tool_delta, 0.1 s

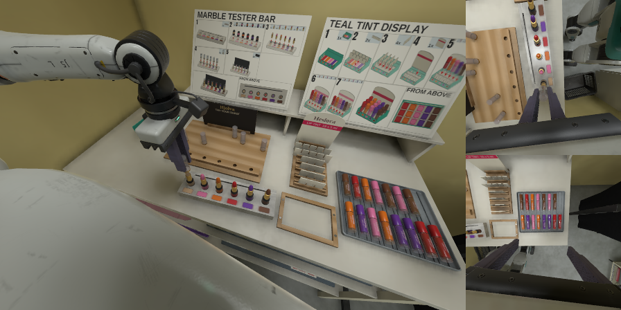R 438 203 86, 0 100 0, 88 0 -47, 128. L -135 348 269, 0 100 0, -26 0 -97, 21. Base. Head 28 49. Camera 1335, 0 76 65, 100 0 0

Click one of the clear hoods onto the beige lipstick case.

R500500500 L500501508500500500489 B500500500
